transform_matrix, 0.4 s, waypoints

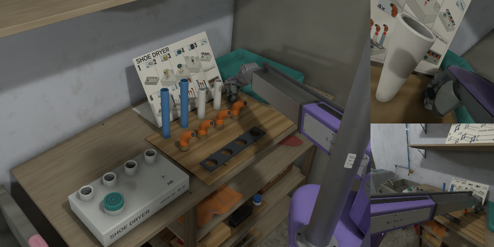R 837 460 30, 4 5 -100, 90 44 6, 21, tips 15 30 122, 24 67 123, 5 66 123, -8 29 68, -17 30 59. Base. Camera -578 339 918, 78 19 -60, 23 -97 0
matrix: -0.440 0.897 0.043 0.837 0.898 0.438 0.050 0.460 0.026 0.061 -0.998 0.030; gripper: 0.021; thumb: 0.015 0.030 0.122; index: 0.024 0.067 0.123; middle: 0.005 0.066 0.123; ring: -0.008 0.029 0.068; little: -0.017 0.030 0.059
base: 0.000 0.000 0.000

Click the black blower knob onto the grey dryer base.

matrix: -0.440 0.897 0.043 0.837 0.898 0.438 0.050 0.461 0.026 0.061 -0.998 0.037; gripper: 0.006; thumb: 0.019 0.058 0.109; index: 0.021 0.051 0.119; middle: 0.005 0.052 0.117; ring: -0.008 0.028 0.063; little: -0.017 0.031 0.057
